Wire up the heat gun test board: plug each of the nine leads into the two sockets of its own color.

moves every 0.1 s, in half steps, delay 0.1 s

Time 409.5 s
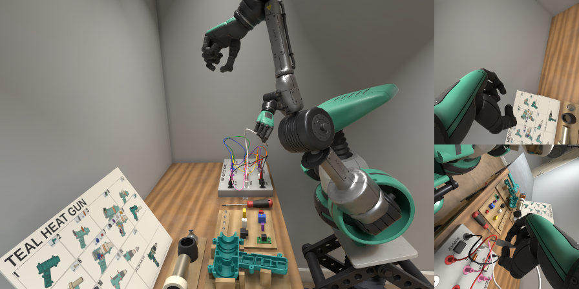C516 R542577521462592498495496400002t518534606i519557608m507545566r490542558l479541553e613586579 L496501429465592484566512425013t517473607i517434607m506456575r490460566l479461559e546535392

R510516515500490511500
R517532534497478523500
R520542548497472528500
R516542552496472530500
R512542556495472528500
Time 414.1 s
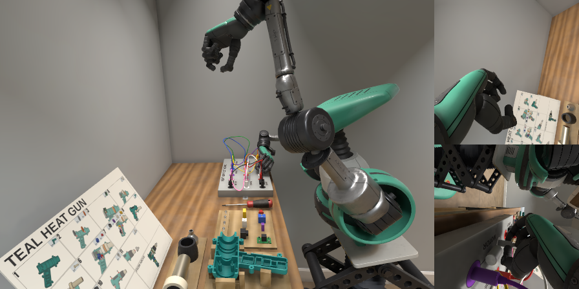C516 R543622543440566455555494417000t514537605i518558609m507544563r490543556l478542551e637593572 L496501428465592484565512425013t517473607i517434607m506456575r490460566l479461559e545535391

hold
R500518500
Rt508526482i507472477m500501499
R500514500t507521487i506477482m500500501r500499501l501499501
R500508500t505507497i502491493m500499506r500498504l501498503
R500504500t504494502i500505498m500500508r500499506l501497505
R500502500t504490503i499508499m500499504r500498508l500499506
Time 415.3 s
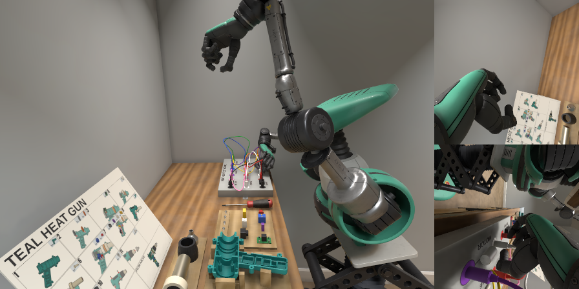C516 R545618544440567455555493417013t518527607i517567607m507543575r490540568l478539559e638593571 L496501429465592484565512425013t517473607i517434607m506456575r490460566l479461559e546535391

R510400507
R506426503m500500499r500500498
R503468500
hold
R500500500
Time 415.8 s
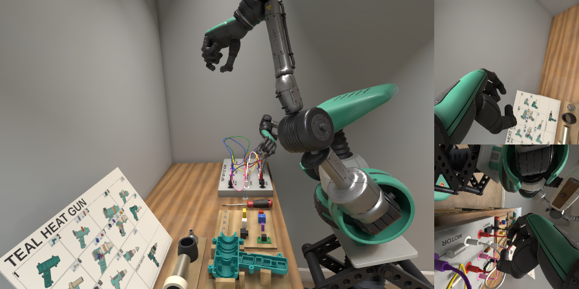C516 R546602545440567455555493417012t518527606i517566607m507543574r490540566l478539559e636593572 L496501429465592484565512425013t517473607i517434607m506456575r490460566l479461559e545535391

R500498500t500498500i500502500
R500470500t499493500i499508500
R500436500t498487502i498513501
R500412500t498488503i498511503e465500516
R500408500
R500410500
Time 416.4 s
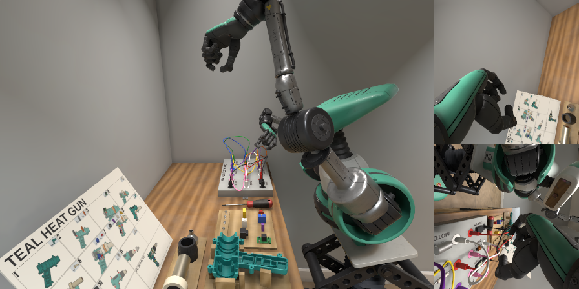C516 R546588545440567456555493417032t516514608i515579610m507543574r490540566l478539559e630592575 L496501429465592484565512425013t517473607i517434607m506456575r490460566l479461559e546535391

R500410497
R501410499
R500412500
R500438500
hold
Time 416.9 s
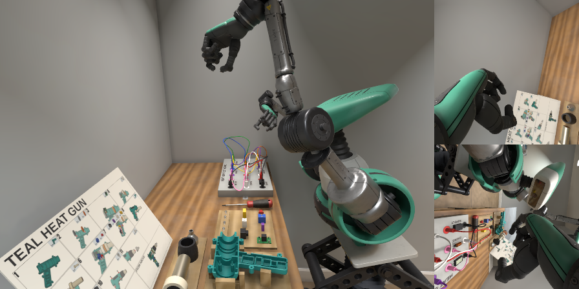C516 R546565545440567455555493417034t516513609i515580611m507543574r490540566l478539559e618588578 L496501429465592484565512425013t517473607i517434607m506456575r490460566l479461559e546535391

R500496500
hold
hold
hold
hold
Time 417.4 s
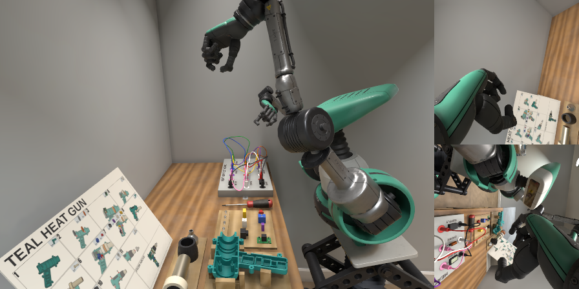C516 R546564545440567455555493417034t516513609i515580611m507543574r490540566l478539559e617588578 L496501429465592484565512425013t517473607i517434607m506456575r490460566l479461559e546535391

hold
hold
hold
hold
hold
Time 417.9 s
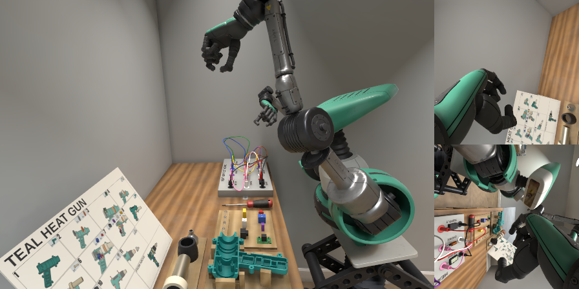C516 R546564545440567455555493417034t516513609i515580611m507543574r490540566l478539559e617588578 L496501429465592484565512425013t517473607i517434607m506456575r490460566l479461559e546535391

done
